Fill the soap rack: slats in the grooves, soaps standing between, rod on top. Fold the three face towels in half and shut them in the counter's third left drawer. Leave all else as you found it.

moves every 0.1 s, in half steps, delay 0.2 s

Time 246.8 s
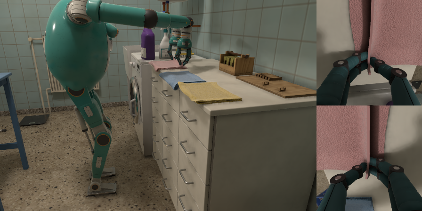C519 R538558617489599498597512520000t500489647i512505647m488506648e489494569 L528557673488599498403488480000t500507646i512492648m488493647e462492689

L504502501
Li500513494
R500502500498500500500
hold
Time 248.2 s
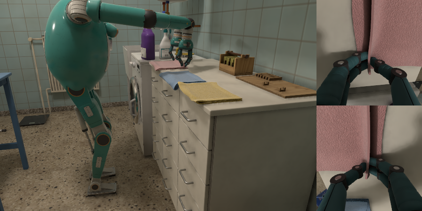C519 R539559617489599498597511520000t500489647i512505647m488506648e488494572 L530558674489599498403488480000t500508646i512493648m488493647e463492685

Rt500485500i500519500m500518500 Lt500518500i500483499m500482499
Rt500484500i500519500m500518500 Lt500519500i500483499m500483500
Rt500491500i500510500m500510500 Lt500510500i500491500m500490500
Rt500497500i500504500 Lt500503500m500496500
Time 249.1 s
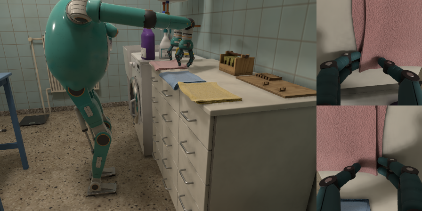C519 R540560617489599497597511520035t500473646i512525647m488525647e488494572 L530558674489599498403488480034t500526645i512475647m488474646e463492685

R510492502503500488500 L511492505503500488500
R512486501503500486500 L512486503503500486500
R510474502504500484500 L508476502504500484500
R504462501505500481500e507476452 L504462501503500480500
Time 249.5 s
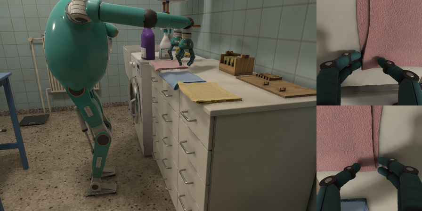C519 R541558617495600499598505520035t500473646i512525647m488525647e489493569 L532557674495600499402495480034t500526645i512475647m488475646e462491690

R498464500504500484500e504476458 L498464501502500482500
R496482499502500492500
L500498500
hold
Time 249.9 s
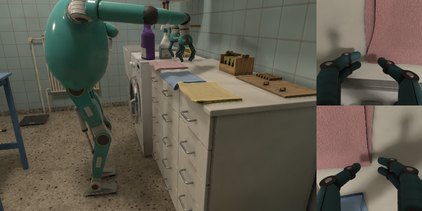C519 R543551617508600501598492520035t500473646i512525647m488525647e490489560 L533550674509600502402509480034t500526645i512475647m488475646e459488703

hold
B499499500
B495495500
B490490500
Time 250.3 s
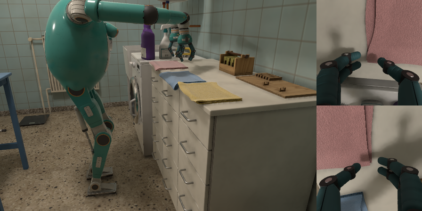C519 R543551618509600501598491520035t500473646i512525647m488525647e490489560 L533550674508600502402509480034t500526645i512475647m488475646e459488702

B485484500
B480478500
B476474500
B473471500
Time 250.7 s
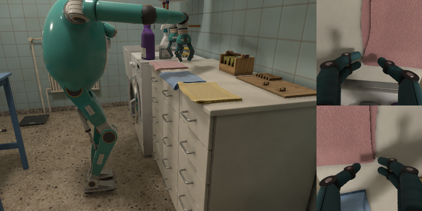C519 R539551612508600501598491520035t500473646i512525647m488525647e485489552 L530550669508600501402508480034t500526645i512475647m488475646e455488695

B470468500
B467465500
B466463500
L499498498 B466463500
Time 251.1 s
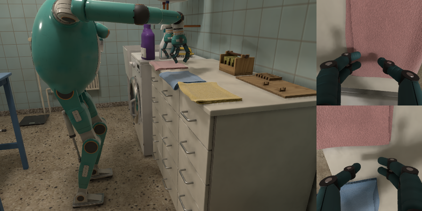C519 R530551597508600501598491520035t500473646i512525647m488525647e476489536 L521550653508600501402508480034t500526645i512475647m488475646e445488679

B467464500
B468466500
B470468500
B472470500
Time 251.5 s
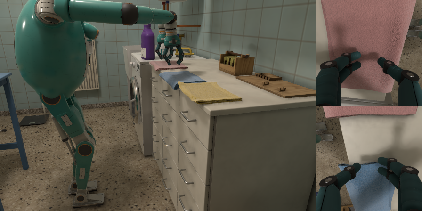C519 R521551580509600502598491520035t500473646i512525647m488525647e468489522 L511550636508600502402509480034t500526645i512475647m488475646e437488665

B476474500
B480479500
B485484500
B490489500
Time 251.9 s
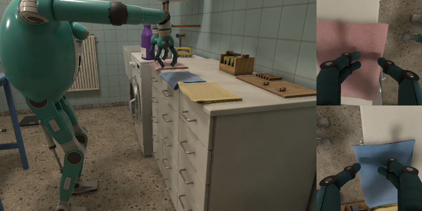C519 R511551564509600502598491520035t500473646i512525647m488525647e459489507 L502550621508600502402509480034t500526645i512475647m488475646e428488649

hold
hold
hold
hold
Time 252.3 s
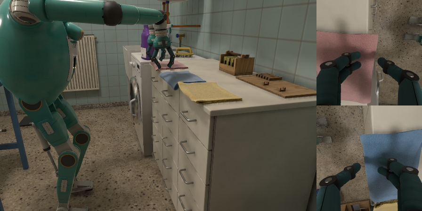C519 R508551558509600502598491520035t500473646i512525647m488525647e455489501 L498550615508600502402509480034t500526645i512475647m488475646e425488644

hold
hold
hold
hold
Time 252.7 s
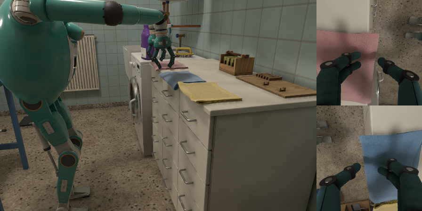C519 R508551559509600501598491520035t500473646i512525647m488525647e456489501 L499550616508600501402508480034t500526645i512475647m488475646e425488644

R500496500 L500496500
R500494500 L500494500e502500509
Re513504489 L500494500e506504520
R500500500e521512482 Le511512529
Re525516479 L504494501500500498500e514512534
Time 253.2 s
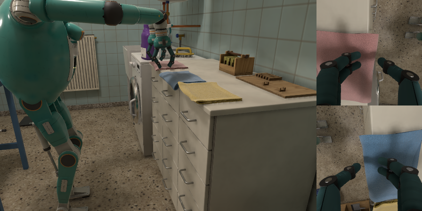C519 R508551559509600502598491520035t500473646i512525647m488525647e457489500 L499549615508600501402509480034t500526645i512475647m488475646e426489645

R502492500500500498500e525518479 Le516516535
Re527524480 Le517522533
Re526528484 Le517526531
R500496500e526530488 Le516526526
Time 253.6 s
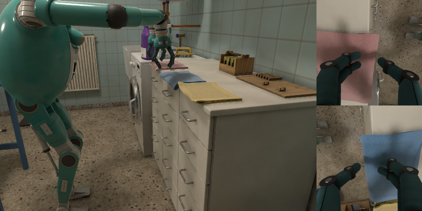C519 R508551559509600501598491520035t500473646i512525647m488525647e461493497 L499550616509600502402509480034t500526645i512475647m488475646e428491650

R500496502e523528491 L500496500e516528520
Re520528492 Le515528516
R500498500e517528496 L500498500e513528513
R500500500500500502500e515528497 Le512526509
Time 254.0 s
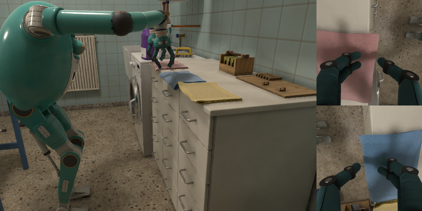C519 R508551559509600502597491520035t500473646i512525647m488525647e467501494 L499550616509600502403509480034t500526645i512475647m488475646e432499657

R500500500e513524499 L500500500e511524505
Re508520500 L500502500e507518504
R500502500e506514499 L500502500500500502500e506514501
Re504510499 L500504500e504510499
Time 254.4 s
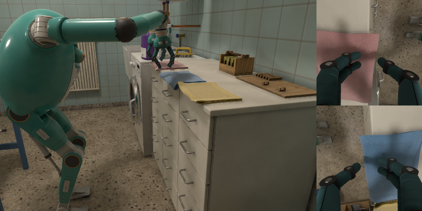C519 R508551559509600501598491520035t500473646i512525647m488525647e469505493 L499550616509600502403509480034t500526645i512475647m488475646e434503659

hold
L502500500
hold
L500504500
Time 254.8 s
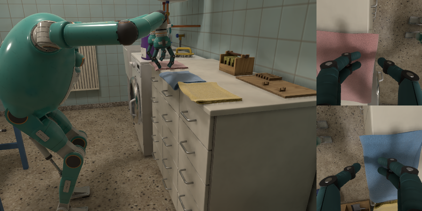C519 R508551559509600501598491520035t500473646i512525647m488525647e470507493 L499550615508600501402508480034t500526645i512475647m488475646e435505659

hold
R498502500t500497500i500503500m500503500 L496504501500500498500t500497500i500503500m500503500
R482504498502500492500t500489500i500511500m500512500 L472510504502500492500t500498500i500502500m500501500
R465504494503500486500t500488500i500512500m500512500 L444516509503500486500t500494499i500505499m500504500
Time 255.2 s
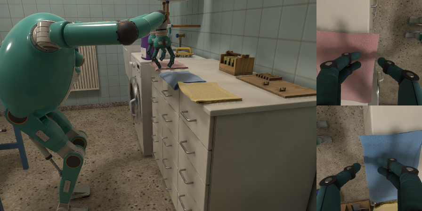C519 R508551559509600501598491520035t500473646i512525647m488525647e470507493 L499550616508600501402508480034t500526645i512475647m488475646e435505659

R453504491504500482500i500510500m500510500 L425518511504500482500t500499500i500501500m500500501
R451504490506500483500 L423518512505500481500t500495499i500504499m500504499
R451504490506500483500 L425520511504500482500t500500501i500501500m500501500
R455504491504500482500 L427524511504500482500t500497499i500503499m500504499
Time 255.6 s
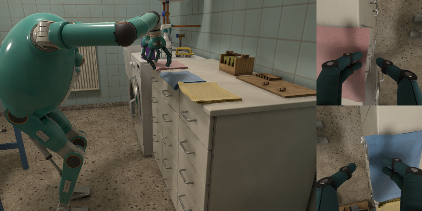C519 R501552558519598504596480520057t500462646i512537647m488537647e468508485 L487553618519598504404520480027t500522645i512478646m488478647e426508672

R464506496505500479500 L439544514504500482500t500502501i500500501m500500501
R476512498506500477500 L452568521504500482500
R482516498504500476500 L461582524504500482500t500502501i500499501e454532536
R484514500504500474500 L463584524505502481500e453532532
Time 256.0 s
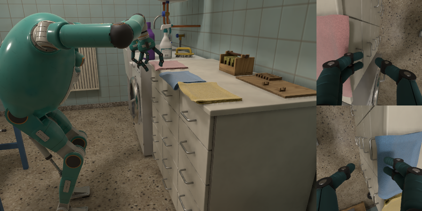C519 R493552556534594507592465519059t500461646i512538647m488538647e466510478 L473560621533594507408534481024t500521645i512480646m488480646e416512682

R484514500506500475500 L463584524505502481500
R482514498506500475500 L463582524503500480500
R482516498506500475500 L463582524503500480500
R484514498506500475500 L465582525505500481500
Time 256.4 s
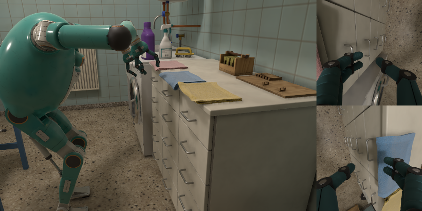C519 R489555556551585511584448517059t500461646i512538647m488538647e465512476 L466578626546588510414547482026t500522646i512479647m488479647e406520689

R487514501506500475500e500516502 L481586520504500482500
R491516502504500474500e501520506 L501592515504500482500
R496516501504500474500e501524506 L512594511504500484500
R496518501506500475500e499528506 L514594511504500484500e487560485
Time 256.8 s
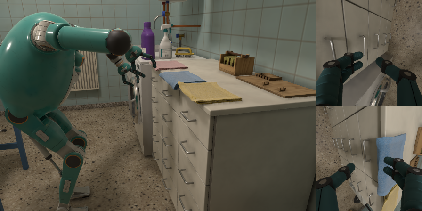C519 R487558556567573514572432515059t500461646i512538647m488538647e465517476 L461596631558581512421559484026t500522646i512479647m488479647e398533690

R495518503506500475500 L514594511504500484500e486560482
R495516503506500473500 L514592511504500482500e484562480
R496518501505500472500 L512594511504500482500e483564475
R496516501505500472500 L512594511504500484500e484562472
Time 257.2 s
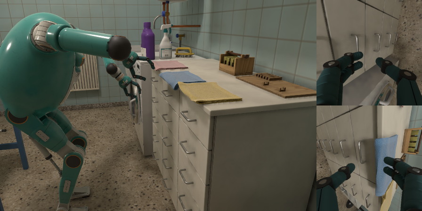C519 R486561557579558516557419512059t500461646i512538647m488538647e465523477 L464616633567573514428568485026t500522646i512479647m488479647e395546687

R495516503506500475500 L514592511504500484500e483562467
R495518503506500475500 L514592511504500484500e484562463
R498516501507500471500 L519578509e496548464
R500514502508500467500 L527564506501500496500e508534467
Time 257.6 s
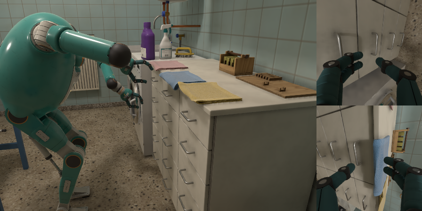C519 R485564557589541518541409508059t500461646i512538647m488538647e464531480 L467636636575564516437576487026t500522646i512479647m488479647e391559680

R500514502508500467500 L535554508e514526466
R497512503505500468500e487540509 L533552508e516524467
R498508501503500480500e489532504 L521534505
R500504500502500492500
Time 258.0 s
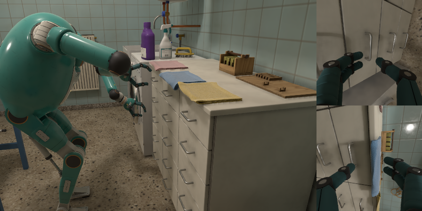C519 R485567558596518519518402503059t500461646i512538647m488538647e462539482 L473650638577562516439579488026t500522646i512479647m488479647e394566672

hold
R500500500
hold
hold
